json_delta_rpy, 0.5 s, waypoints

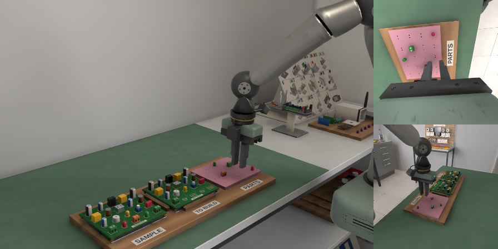R 351 337 925, 0 1 -100, -100 0 0, 18. Camera -306 1200 1397, 67 -67 -32, -70 -72 3

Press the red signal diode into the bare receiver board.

{"arm": {"position": {"x": 0.3, "y": -69.1, "z": -15.3}, "rotation": {"roll": -0.3, "pitch": 0.3, "yaw": -0.2}}}
